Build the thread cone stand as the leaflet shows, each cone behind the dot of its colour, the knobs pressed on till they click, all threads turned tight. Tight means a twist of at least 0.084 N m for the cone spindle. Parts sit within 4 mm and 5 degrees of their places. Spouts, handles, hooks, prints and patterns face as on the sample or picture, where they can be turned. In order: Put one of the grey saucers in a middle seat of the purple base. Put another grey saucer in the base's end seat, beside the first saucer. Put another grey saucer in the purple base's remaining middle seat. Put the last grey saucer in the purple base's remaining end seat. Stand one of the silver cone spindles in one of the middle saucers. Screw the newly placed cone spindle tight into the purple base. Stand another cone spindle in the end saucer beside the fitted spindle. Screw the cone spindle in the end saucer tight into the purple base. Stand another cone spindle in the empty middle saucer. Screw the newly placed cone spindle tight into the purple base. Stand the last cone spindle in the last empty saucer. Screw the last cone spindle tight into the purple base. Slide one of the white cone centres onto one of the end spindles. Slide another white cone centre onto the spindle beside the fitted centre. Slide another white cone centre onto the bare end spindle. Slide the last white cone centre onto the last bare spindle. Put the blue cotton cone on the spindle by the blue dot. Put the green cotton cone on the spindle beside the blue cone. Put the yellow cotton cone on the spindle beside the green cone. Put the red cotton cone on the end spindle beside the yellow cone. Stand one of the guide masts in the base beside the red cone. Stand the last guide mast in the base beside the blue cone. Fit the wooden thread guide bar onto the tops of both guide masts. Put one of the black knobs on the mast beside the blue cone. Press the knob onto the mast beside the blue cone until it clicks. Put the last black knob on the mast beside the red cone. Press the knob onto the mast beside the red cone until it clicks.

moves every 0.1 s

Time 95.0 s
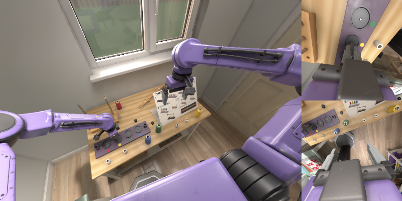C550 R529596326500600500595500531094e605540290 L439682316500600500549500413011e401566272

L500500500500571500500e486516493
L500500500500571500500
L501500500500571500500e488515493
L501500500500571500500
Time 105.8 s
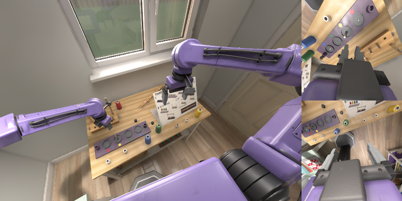C550 R529596326500600500595500531094e605540290 L432657321501600500407501538022e387566260

L479497515500453500500e503495502
L479499515500453500500e504495503
L479500514500453500500e505494504
L479500515500453500500e505495504
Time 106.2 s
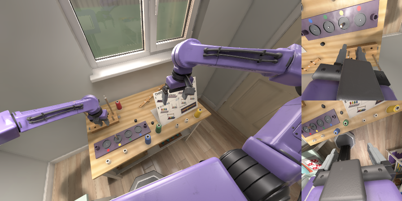C550 R529596326500600500595500531094e605540290 L425656326501600500401501484032e388564260

L479500515500453501500
L479500515500452501500
L479500515500452500500
L479499515500453500500
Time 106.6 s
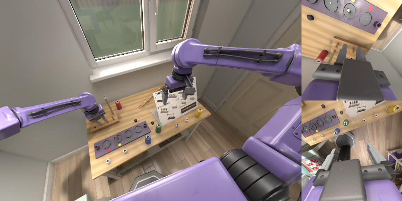C550 R529596326500600500595500531094e605540290 L418656331500600500425500434032e390562262

L478499515500453500500e506498505
L479500515500453500500
L479503515500453500500
L479506515500453500500
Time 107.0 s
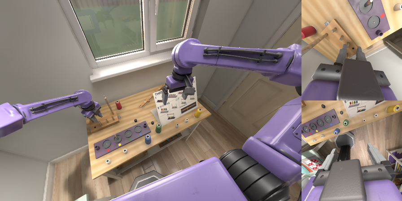C550 R529596326500600500595500531094e605540290 L411657336500600500470500405032e393561264

L479514515500453500500
L479523514500453500500
L481533514500456500500e512522515
L483538512500461501500e511529515
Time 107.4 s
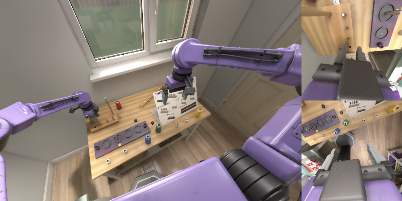C550 R529596326500600500595500531094e605540290 L404665341501600500523500403032e396565269

L487534509501470501500e509525512
L491526506501480501500
L496514503501489500500
hold
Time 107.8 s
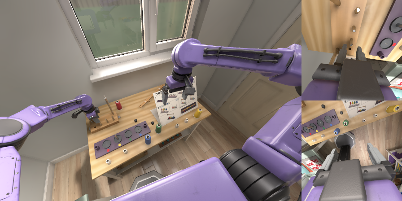C550 R529596326500600500595500531094e605540290 L401673343500600500545500411032e399573272

hold
L500500500
hold
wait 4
L500506500
